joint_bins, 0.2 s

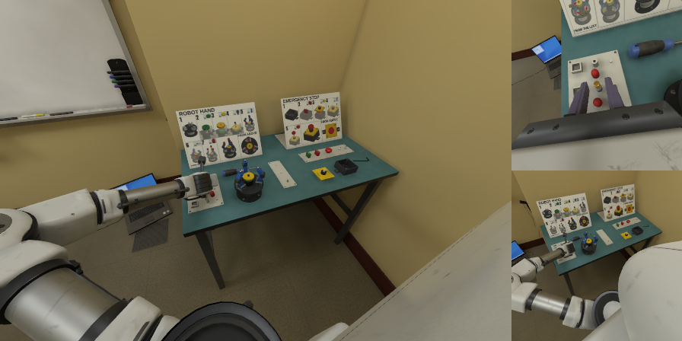R joints -49 106 109 120 -41 -52 89, 822 -63 926, 74 -8 -67, -10 -99 0, 30. Torso joints 651. Base. Head -26 41. Camera 246 -37 1452, 68 -33 -65, -44 -90 0

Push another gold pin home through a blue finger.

129 127 129 126 129 129 128 56 128 128 128 128 128 128
